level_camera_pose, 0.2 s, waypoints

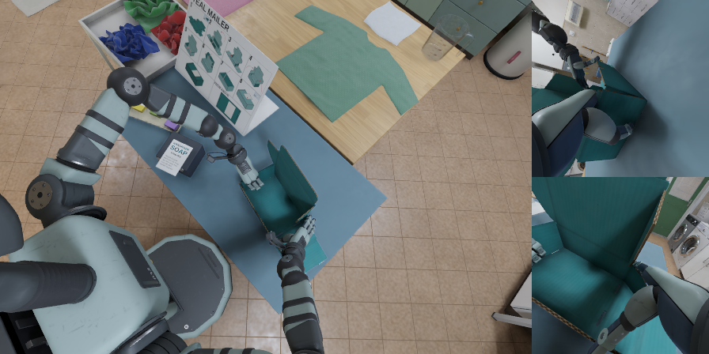R 124 899 137, -34 87 35, 85 12 52, 81, tips 9 -28 94, 22 122 80, 4 131 84, -15 121 82. L 8 936 314, 32 95 2, -46 13 88, 18, tips 14 -29 103, 18 -59 105, 4 -59 105, -11 -61 102. Base. Camera 1814, 5 94 33, 100 -6 0
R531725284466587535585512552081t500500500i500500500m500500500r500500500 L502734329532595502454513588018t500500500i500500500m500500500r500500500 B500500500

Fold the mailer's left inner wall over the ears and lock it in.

R531726285467588535584510554081t493504502i504495506m501504495 L503734328532595502455513588003t499490497i500501499
